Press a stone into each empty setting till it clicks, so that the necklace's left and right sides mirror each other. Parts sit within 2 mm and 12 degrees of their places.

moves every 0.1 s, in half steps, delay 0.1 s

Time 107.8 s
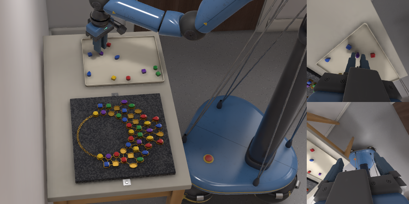C552 R517817636500600500544500590094e594782637 L478842574500600500564500577017e555786552

hold
hold
hold
hold
L501508499
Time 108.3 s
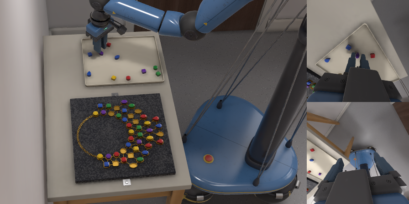C552 R517817636500600500544500590094e594782637 L478842574500600500564500577017e555786552

L501516499
L501516499
L500514500
L500510500
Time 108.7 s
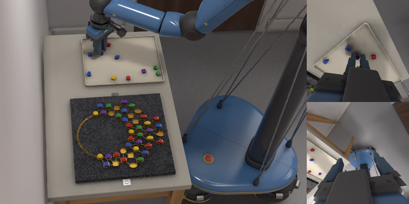C552 R517817636500600500544500590094e594782637 L478846574500600500564500577017e555786552

L500504500
hold
L500500500500500500483
hold
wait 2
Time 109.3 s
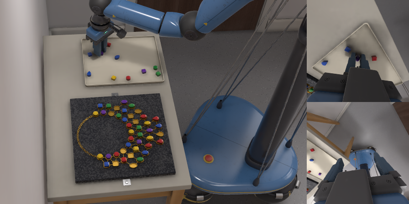C552 R517817636500600500544500590094e594782637 L478847574500600500564500577013e555786552

hold
hold
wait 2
L500486500
L501472496
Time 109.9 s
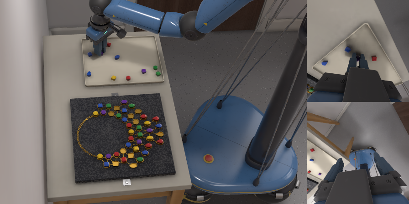C552 R517817636500600500544500590094e594782637 L478845574500600500564500577012e555786552

L506466481500496500500
L511464464500492500500
L518468440500488500500
L523474420500484500500
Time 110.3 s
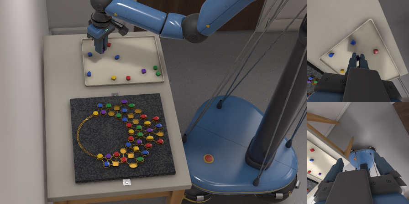C552 R517817636500600500544500590094e594782637 L480838566500600500559500580012e558788549

L526484410499482499500
L526492407499482499500
L526498407500482500500
L526500407500480500500
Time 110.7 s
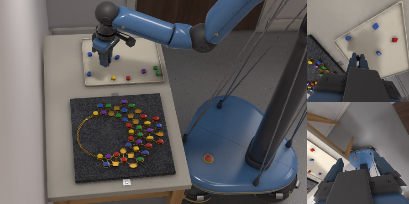C552 R517817636500600500544500590094e594782637 L486836546500600501548500588012e565791542

L526500407499480499500
L525500409499482499500
L525500409500482500500
L526500407500482500500
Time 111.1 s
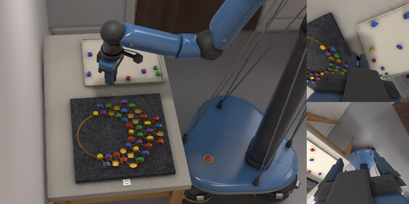C552 R517817636500600500544500590094e594782637 L491836525500600501534499594012e569792536

L526500407497482500500
L526500407497480500500
L526500407499480499500
L525498406500482500500
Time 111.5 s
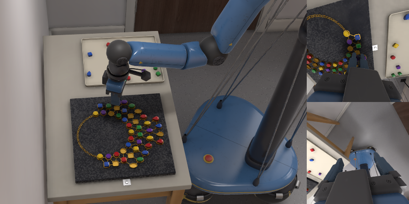C552 R517817636500600500544500590094e594782637 L497836504500600500520500598012e571793531

L524498407500482500500
L525500409499482499500
L528500408497482500500
L526498407499480501500
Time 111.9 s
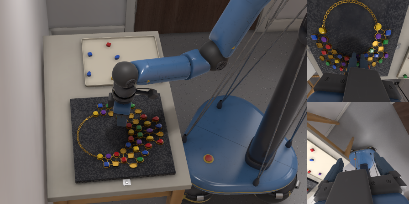C552 R517817636500600500544500590094e594782637 L502836483500600500506500600012e570791524

L526500407500480500500
L525504409499482499500
L524506413499484499500
L521506421500484500500
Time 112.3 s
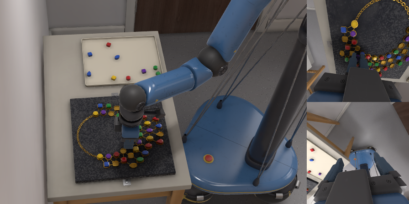C552 R517817636500600500544500590094e594782637 L508837463500600501492499600012e567788515

L516506441499488501500
L511504464497492500500
L505502483
L501504496
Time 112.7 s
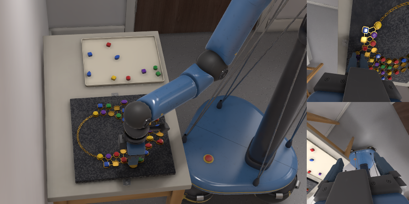C552 R517817636500600500544500590094e594782637 L510838454500600500485500599012e567786510

hold
hold
hold
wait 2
L501510501
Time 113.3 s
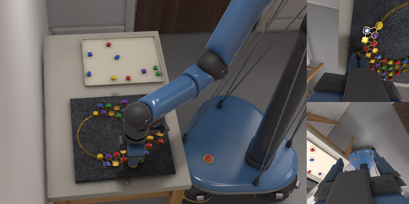C552 R517817636500600500544500590094e594782637 L510838454500600500485500599012e567786510

L500520500
L500520500
L500516500
L500516500
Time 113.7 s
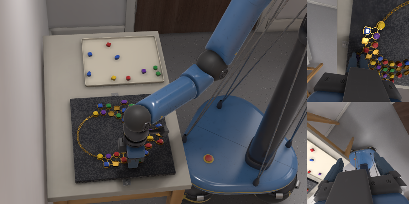C552 R517817636500600500544500590094e594782637 L510842454500600500485500599012e567787511

L500518500
L500522500
L500532500
L500536500
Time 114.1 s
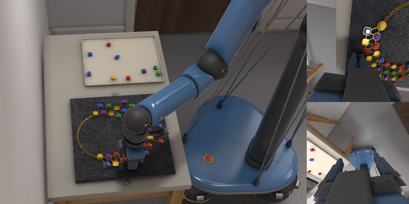C552 R518817636500600500544500590094e594782637 L510844454500600499485501599012e566786510

hold
hold
hold
L501514499
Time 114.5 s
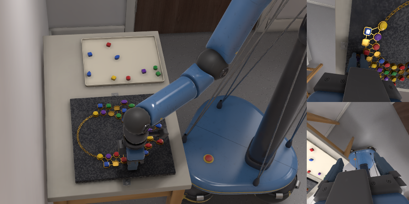C552 R518817636500600500544500590094e594782637 L510844454500600499485501599012e566786510

L501500499501500499510
L501498499501500499505
hold
hold
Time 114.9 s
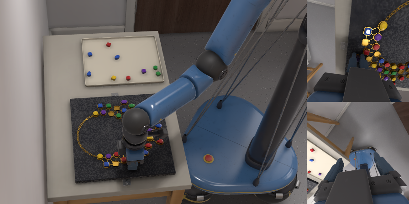C552 R517817635500600500544500590094e593782637 L510844454501600500485500599012e567787510

hold
hold
L499498499
L499490499
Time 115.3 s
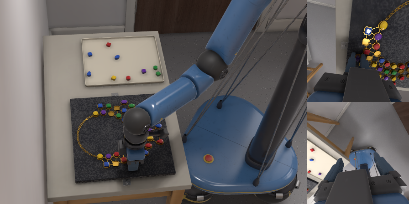C552 R517817636500600500544500590094e594782637 L510844454500600500485500599017e567786510

L500480503
L501476520500506500500
L499480540500514500504
L497484562500524500500
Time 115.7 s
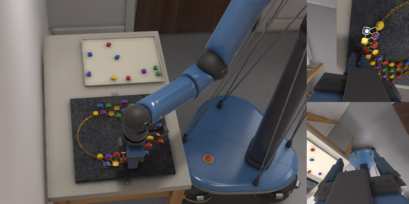C552 R517817636500600500544500590094e594782637 L510840457500600500488500599017e568788513

L496488581500532500500
L493492592500536500500
L494496595501536501500
L494498595503536500500
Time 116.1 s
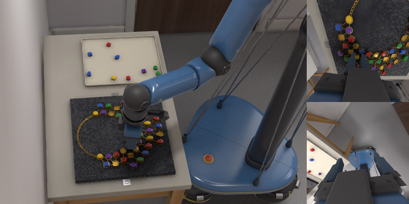C552 R517817636500600500544500590094e594782637 L509838475500600499513501599021e573792524

L495500594501536499500
L494500595500536500500
L495500596500536500500
L495500596501536501500
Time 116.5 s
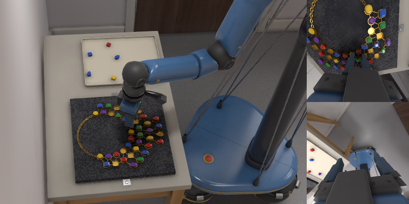C552 R517817636500600500544500590094e594782637 L508838496500600499540501592021e579795532

L494500595503536500500
L494500595501536499500
L494502595500536500500
L495504594501536501500
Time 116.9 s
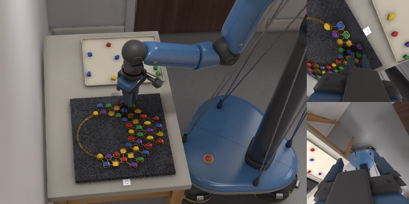C552 R517817636500600500544500590094e594782637 L507838517500600499564500577021e583796537

L495508594503536500500
L493514589501534499500
L496516581500530500500
L496514560501522501500
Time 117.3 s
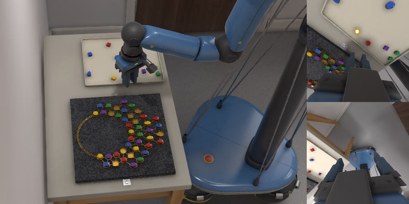C552 R517817636500600500544500590094e594782637 L505840537500600499582500558021e584796540

L497510538501514501500
L496506519501508501500
L500504506
L501502499501500499500
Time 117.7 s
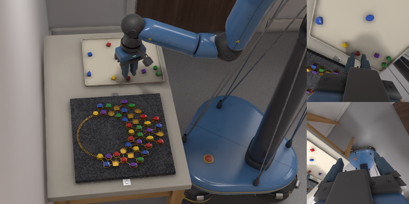C552 R517817636500600500544500590094e594782637 L505842545499600500587501549021e584796541

hold
L500500500
hold
hold
hold
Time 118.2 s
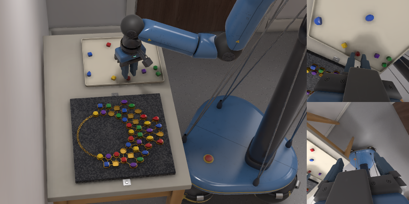C552 R517817636500600500544500590094e594782637 L505842545500600500587500549021e584796541

L500508500
L500516500500498500500
L500516500
L500514500
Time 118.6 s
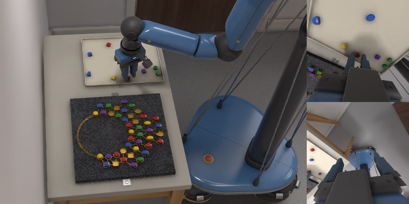C552 R517817636500600500544500590094e594782637 L505845545500600500587500550021e584796541

L500510500
hold
L500502500
L500500500500500500479
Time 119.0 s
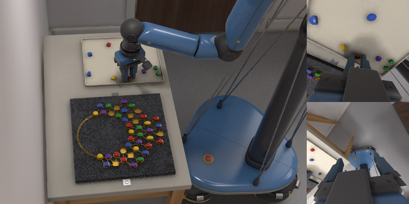C552 R517817636500600500544500590094e594782637 L505847545500600500587500550021e584796541

hold
hold
hold
hold
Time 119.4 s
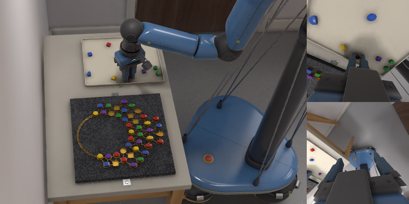C552 R517817636500600500544500590094e594782637 L505847545500600500587500550015e584796541

hold
L503486500
L501472499500498500500
L497466489500492500500
L492464476500486500500
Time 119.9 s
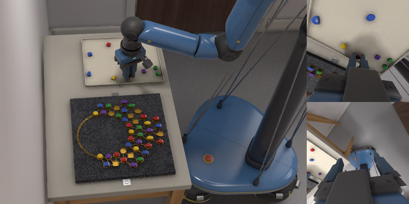C552 R517817636500600500544500590094e594782637 L505843544500600500586500551015e583796541

L489468462500476500500
L485474451500468500500
L482484445500466500500
L484492444500464500500
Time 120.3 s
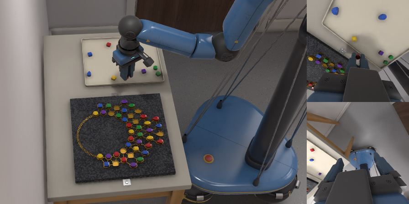C552 R517817636500600500544500590094e594782637 L502836535500600501574500567015e579795539

L482496443497464500500
L484500441497464500500
L482500443500464500500
L484500444500464500500
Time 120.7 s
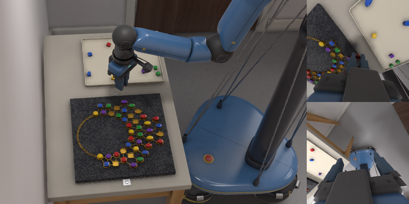C552 R517817636500600500544500590094e594782637 L498836523500600500553500585015e574794536

L482500443500462500500
L484504444500464500500
L484506447499466501500
L485506451499470501500
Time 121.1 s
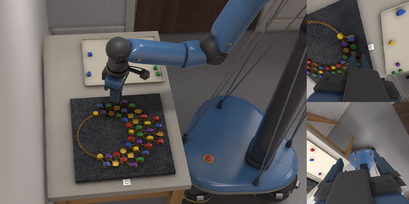C552 R517817636500600500544500590094e594782637 L494837510500600501527499596015e569792532

L490504464500476500500
L494504478500484500500
L497504489
L500504497
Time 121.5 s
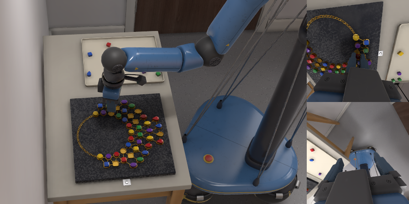C552 R517817636500600500544500590094e594782637 L492838503500600500511500599015e566791530

hold
hold
hold
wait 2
L500510500
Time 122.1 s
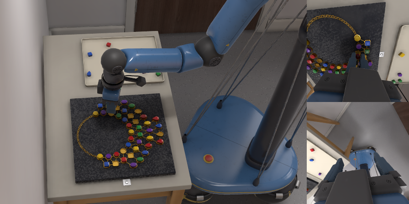C552 R517817636500600500544500590094e594782637 L492838503500600500511500599015e567791530

L500520500
L501522501
L501518501
L500516500
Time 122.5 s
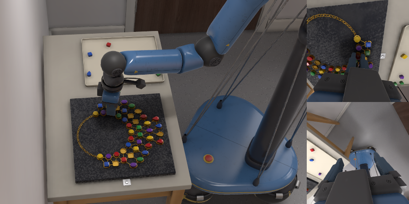C552 R517817636500600500544500590094e594782637 L492842503500600500512500599015e567791530

L500516500
L500522500
L503532500
L503532500
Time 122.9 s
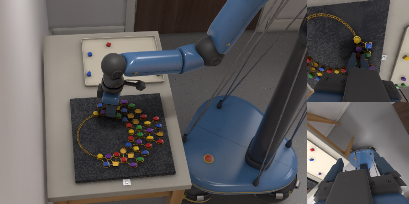C552 R518817636500600500544500590094e594782637 L492844503499600500511500599015e567791530

L503530500
hold
hold
L503512500
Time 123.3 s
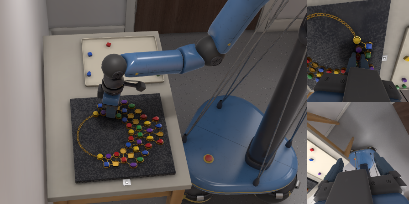C552 R518817636500600500544500590094e594782637 L492844503499600500512500599015e567791530

L501500499500500497510
L501498499500500497504
hold
hold
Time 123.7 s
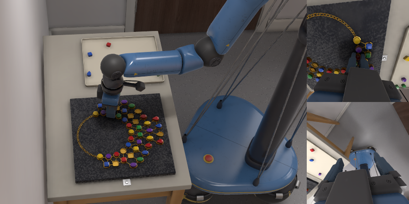C552 R517817636500600500544500590094e593782637 L492844503500600500511500599020e567791530

L503498503
hold
hold
hold
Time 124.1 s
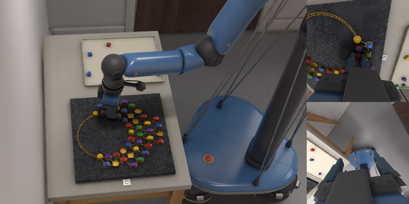C552 R517817636500600500544500590094e594782637 L492844503500600500511500599019e567791530

hold
L500488500
L500478503
L499476518500506500500
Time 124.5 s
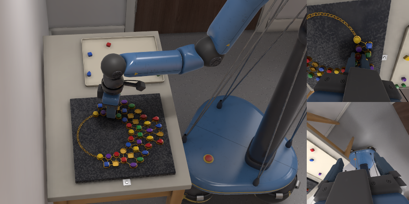C552 R517817636500600500544500590094e594782637 L492843503500600500511500599019e567791530

L497480538500514500505
L495484564500522500500
L493488581500530500500
L493492592500534500500
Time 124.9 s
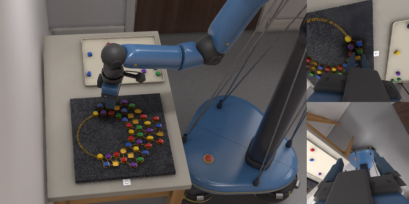C552 R517817636500600500544500590094e594782637 L491838513500600500524500597019e568792534

L492496597500534500500
L492500597500534500500
L492500597501536499500
L491500595503536500500
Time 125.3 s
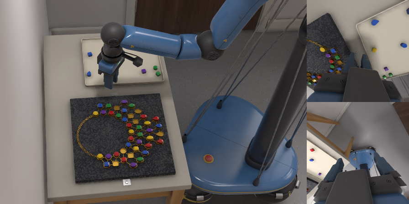C552 R517817636500600500544500590094e594782637 L490838535500600499549501587024e568792540

L491498595501534501500
L494500595500534500500
L494500595500536500500
L492502597503536500500
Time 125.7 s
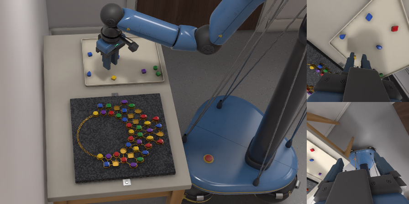C552 R517817636500600500544500590094e594782637 L488838556500600499571501571024e566791546

L492508597503534500500
L493514589500532500500
L493514581500530500500
L495512561501522501500
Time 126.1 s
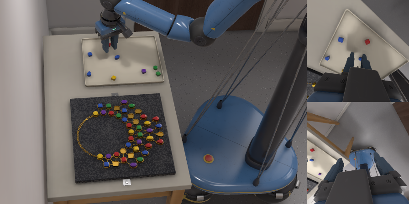C552 R517817636500600500544500590094e594782637 L487840577500600499587500550024e561789553

L497510538501514501500
L499508518
hold
hold
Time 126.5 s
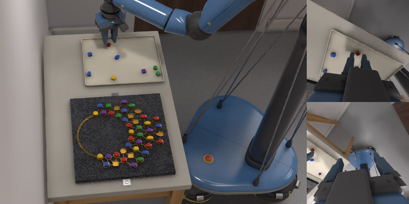C552 R517817636500600500544500590094e594782637 L486842584500600500591500542024e560788555

hold
L500500500
hold
L500500500
hold
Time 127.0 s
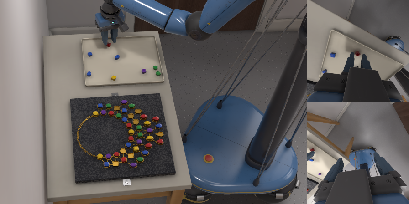C552 R517817636500600500544500590094e594782637 L486842584500600500591500542024e560788555

hold
L500508500
L500516500
L500516500
L501514499
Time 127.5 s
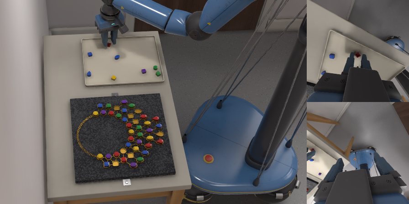C552 R517817636500600500544500590094e594782637 L486845584500600500591500542024e560788555

L501510499
L500504500
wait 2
L500500500500500500476
hold
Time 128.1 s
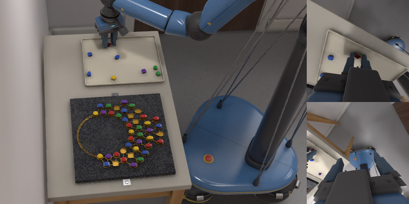C552 R517817636500600500544500590094e594782637 L486847584500600500591500542024e560788555

hold
hold
hold
hold
hold
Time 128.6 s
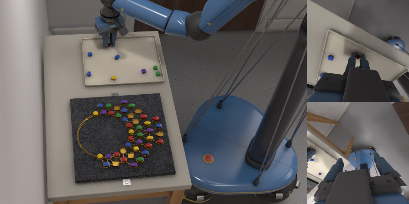C552 R517817636500600500544500590094e594782637 L486847584500600500591500542017e560788555

hold
L501486501
L503472497
L503464479500496500500
L507464457500492500500
